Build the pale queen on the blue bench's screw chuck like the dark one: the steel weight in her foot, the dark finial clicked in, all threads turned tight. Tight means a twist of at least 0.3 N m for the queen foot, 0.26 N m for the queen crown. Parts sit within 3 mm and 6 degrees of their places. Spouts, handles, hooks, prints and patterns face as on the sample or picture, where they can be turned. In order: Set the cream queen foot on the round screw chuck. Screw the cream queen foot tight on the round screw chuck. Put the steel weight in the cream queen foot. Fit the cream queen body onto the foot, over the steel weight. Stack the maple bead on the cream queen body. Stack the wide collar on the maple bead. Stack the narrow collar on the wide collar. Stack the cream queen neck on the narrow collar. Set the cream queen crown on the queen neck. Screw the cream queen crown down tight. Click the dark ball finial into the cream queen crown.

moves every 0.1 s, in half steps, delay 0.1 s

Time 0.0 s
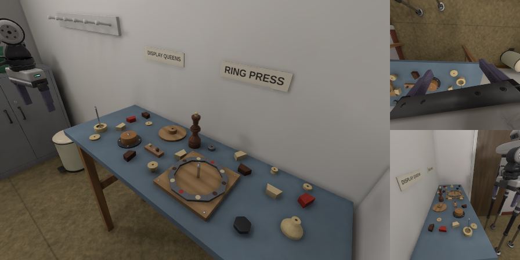C531 R365572399500600500407501537110e312539332

hold
B503497498
B509489494
B517479489
B524471484
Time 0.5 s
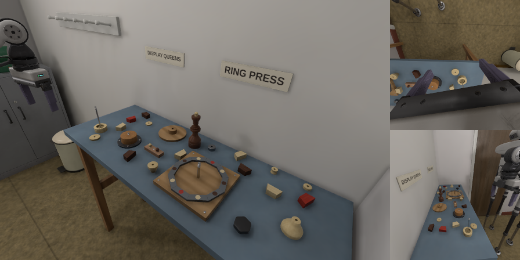C531 R372572401501600500408501539110e318539335

B528467481
B527467481
B523472484
B516480489
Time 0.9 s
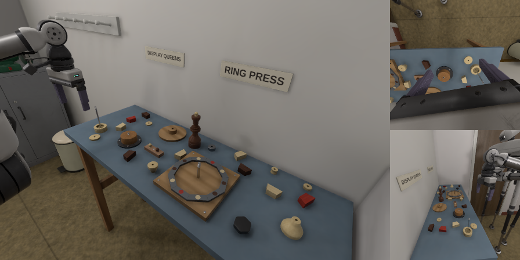C531 R398572406500600500410500544110e340539343

B507491495
hold
hold
hold
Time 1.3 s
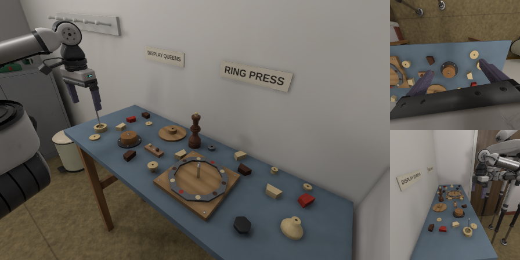C531 R402572406500600500410501544110e343539344

hold
hold
hold
R499492502500492500500e502484497
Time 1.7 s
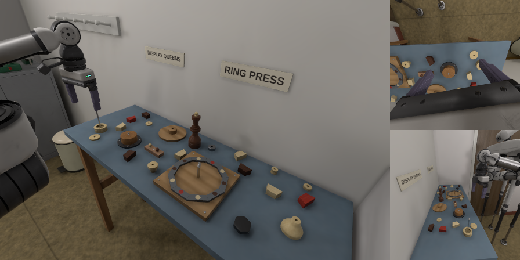C531 R402572406500600500410501544110e343539344

R499484504500482500492e505462491
R496480512502462501500e509434482
R491484521502444501484e514434486
R488492528500426500500e515450494
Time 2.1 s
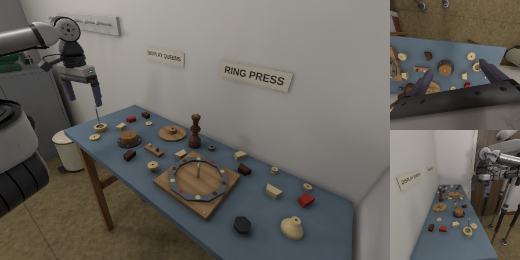C531 R401568408500600500402500520097e345528341

R487502533500416500489
R485508534500412500500
R487512536501412498492
R486514537501412498500
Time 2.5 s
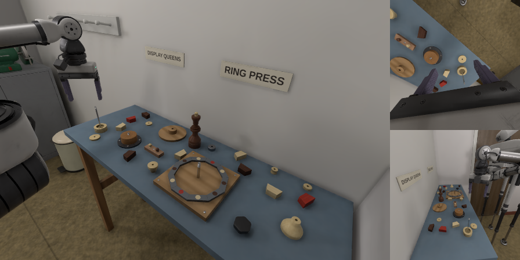C531 R398570415500600499409500459078e348522342

R486516537503410500492e510492513
R484516536502410501500e509498515
R484516536500412500493e504520524
R484516536500412500500e506522525
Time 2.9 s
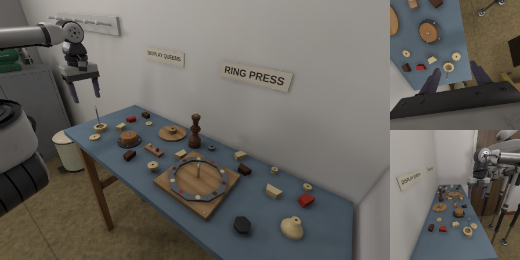C531 R394573423500600500452500413063e350523346

R486516537501410498492
R487516536503410500500
R485516534500410500492
R486516537500412500500e510512523
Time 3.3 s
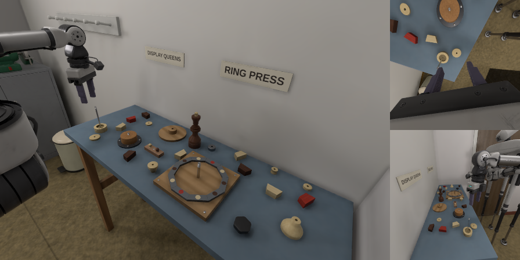C531 R391577430500600500514500401047e352523350

R486516537500412500492e507520523
R487516536502410501500e511510521
R485516534502412501495
R487514533503420500500
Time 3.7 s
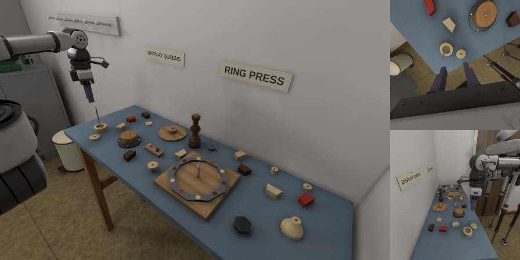C531 R388580438500600500571500429034e355525355

R488512528501432498500
R492506519500450500500
R496502512500470500500
R498500506500486500500
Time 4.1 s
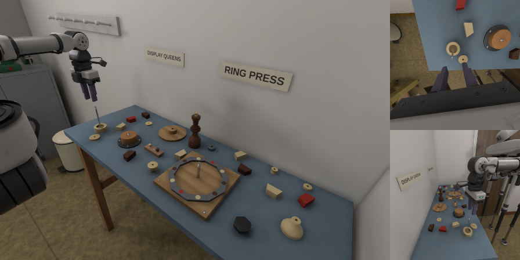C531 R386582442500600500592500461034e357525358

R499500502500496500497
hold
R500502500
R500502500
hold
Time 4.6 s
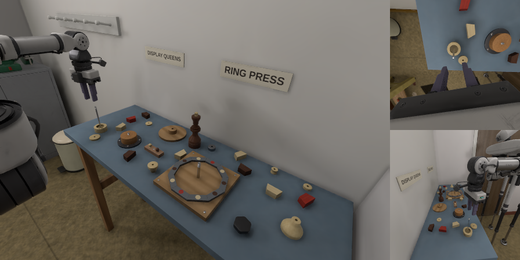C531 R386582443500600500593500462031e357525358

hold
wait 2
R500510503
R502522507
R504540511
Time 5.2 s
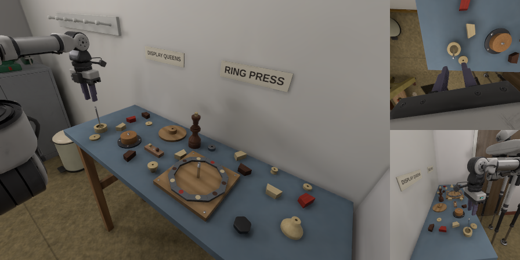C531 R386583443500600500593500462031e357526359

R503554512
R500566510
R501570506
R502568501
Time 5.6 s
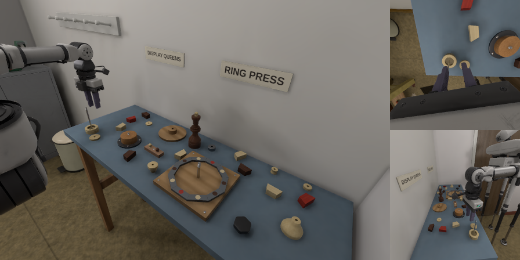C531 R387595445500600500593500462031e357532361

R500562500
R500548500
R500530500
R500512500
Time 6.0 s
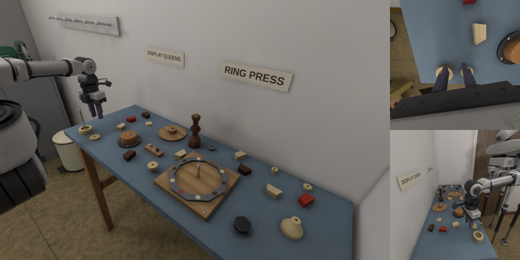C531 R387607445500600500593500462031e356537362

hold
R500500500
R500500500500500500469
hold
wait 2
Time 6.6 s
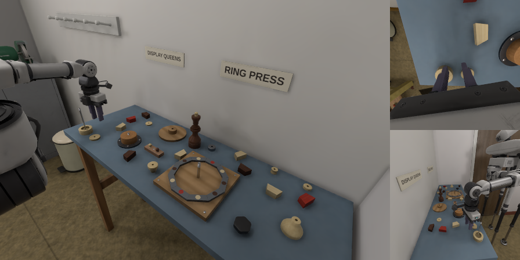C531 R387608445500600500593500462029e356537362

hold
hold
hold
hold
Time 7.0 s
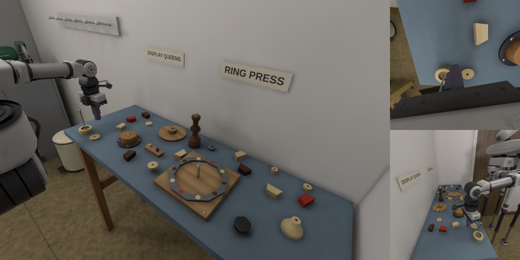C531 R387608445500600500593500462000e356537362

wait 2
R500490500500496500500
R500476500500494500510
R500450500500488500507
R497432498500478500514
R484424495502454501500
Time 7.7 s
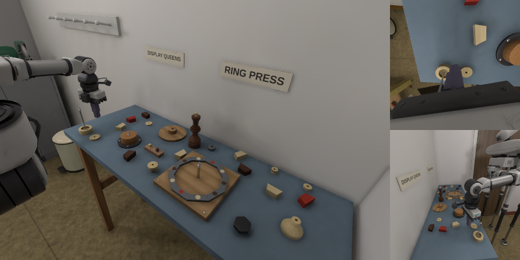C531 R387600445500600500595500468008e356532361

R469430488500430500513
R458450485501416498500
R452472483500414500509e485482473
R454490484500420500500e485494478
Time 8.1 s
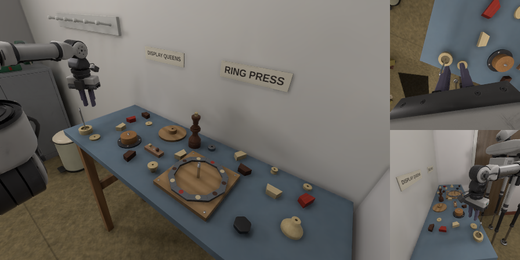C531 R380588443500600501598500518029e355525356

R462496487500432500500
R472498490500450500500
R482496494500470500500e492504491
R490498497500486500500e491516498
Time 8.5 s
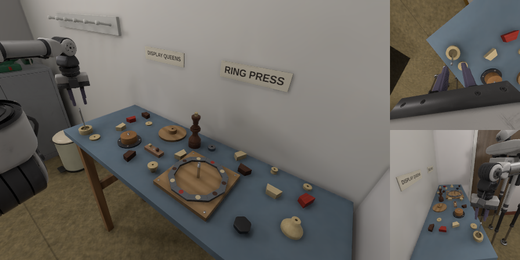C531 R373587440500600500581500558030e353525352

Re492520501
R500502500
hold
R500502500
